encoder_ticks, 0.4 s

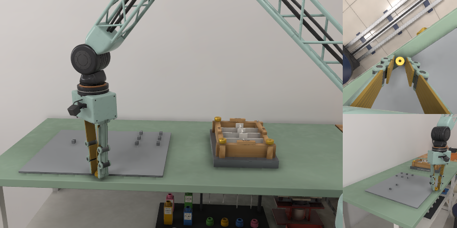R joints -21 40 99 -1 41 118, 773 281 35, 0 -1 -100, 99 -11 0, 33. Torso joints 22. Base. Camera -93 950 530, 62 -73 -29, -76 -65 0
1809,2505,3172,2035,2520,3393,33,22,0,0,2048

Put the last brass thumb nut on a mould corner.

1809,2501,3171,2036,2524,3393,0,22,0,0,2048
